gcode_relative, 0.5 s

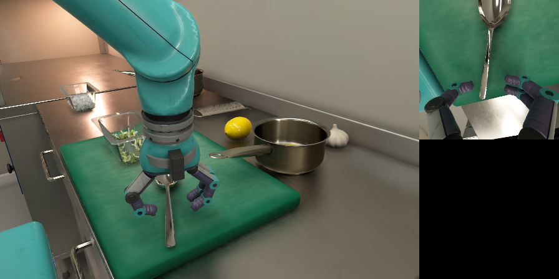R 338 -15 947, 3 13 -99, 97 -24 0, 44, tips 0 -30 109, 10 28 109, -10 29 109. Camera 196 -343 1208, 49 77 -40, 84 -54 -3

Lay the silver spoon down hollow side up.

G91 G1 X-0.4 Y0.0 Z92.1 A-0.1 B-0.2 C0.0 S44.7
